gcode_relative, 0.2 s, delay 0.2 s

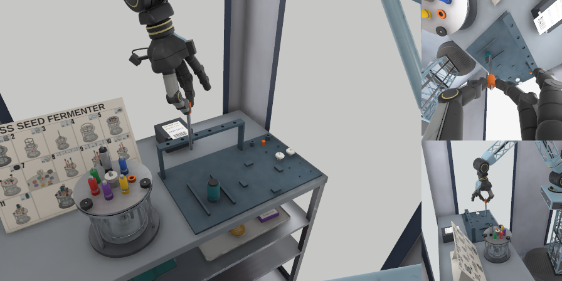R 671 243 339, -6 -25 -97, 93 -37 4, 12, tips 0 -20 175, 30 95 176, 0 15 177, -30 95 176. Camera 2 285 690, 81 -12 -58, -16 -99 -1

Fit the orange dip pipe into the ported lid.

G91 G1 X-22.5 Y40.3 Z10.5 A-0.1 B0.1 C-7.0 S0.0
